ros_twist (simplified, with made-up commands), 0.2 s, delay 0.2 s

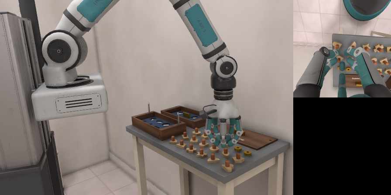R 532 -94 95, -1 0 -100, 48 88 0, 27, tips 0 -22 147, 21 -7 147, 12 17 147, -12 18 147, -20 -7 147. Base. Camera 136 -840 463, 19 95 -24, 97 -21 -8

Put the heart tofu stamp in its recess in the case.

twist: {linear: {x: -0.002, y: -0.007, z: -0.039}, angular: {x: 0.01, y: -0.02, z: -0.03}}
gripper: {position: 0.027}
thumb: {thumb_x: 0.000, thumb_y: 0.000, thumb_z: 0.000}
index: {index_x: 0.000, index_y: 0.000, index_z: 0.000}
middle: {middle_x: 0.000, middle_y: 0.000, middle_z: 0.000}
ring: {ring_x: 0.000, ring_y: 0.000, ring_z: 0.000}
little: {little_x: 0.000, little_y: 0.000, little_z: 0.000}
cmd_vel: {linear: {x: 0.000, y: 0.000}, angular: {z: 0.00}}
